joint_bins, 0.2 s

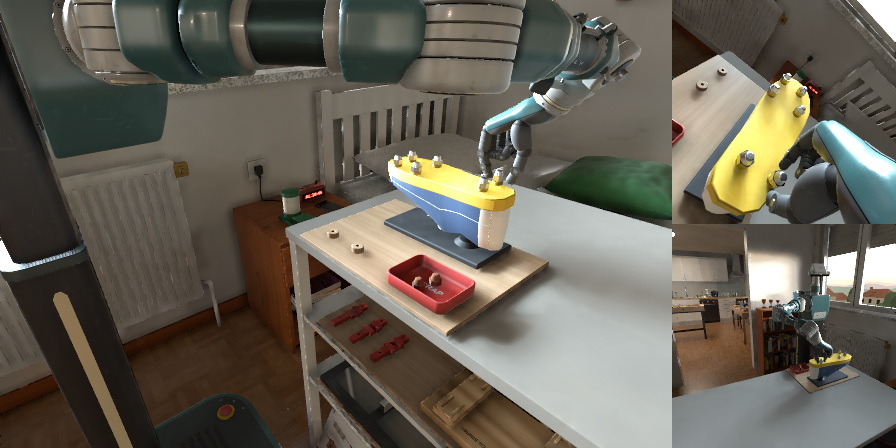R joints 86 57 -92 62 128 -82 -89, 569 -336 160, 0 0 -100, 2 100 0, 15, tips 15 25 125, 15 68 125, 6 43 74, -10 40 66, -21 39 59. Torso joints 696. Base. Camera -50 -673 397, 54 71 -45, 79 -62 -4

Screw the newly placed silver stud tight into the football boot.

134 99 116 88 126 79 56 34 128 131 128 128 125 128 128 128 128 128 128 128 128 128 128 126 128 128 128
